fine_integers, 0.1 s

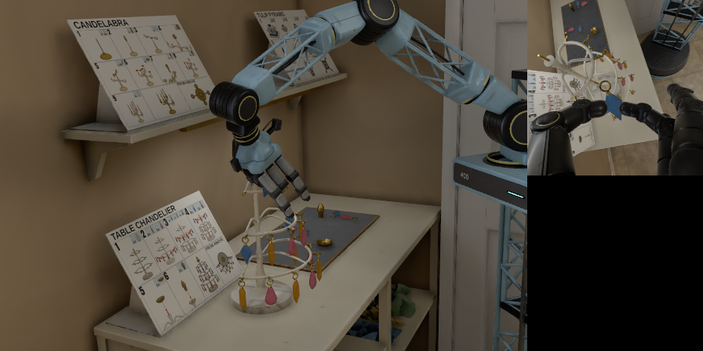R 755 -43 378, -37 -40 -84, -44 87 -23, 18, tips 0 -25 158, 30 95 176, 0 17 160, -30 95 176. Base. Camera 1190 1319 788, -29 -92 -26, -95 31 -5
75546,-4312,37780,5259,-25853,4592,1845,0,-2453,15777,3034,9468,17614,0,1721,16041,-3034,9525,17628,0,0,0

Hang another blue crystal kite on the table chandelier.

80278,-5938,35607,5658,-24988,5129,397,0,-1923,15485,3034,9511,17606,0,889,15634,-3034,9524,17590,-4,-6,3
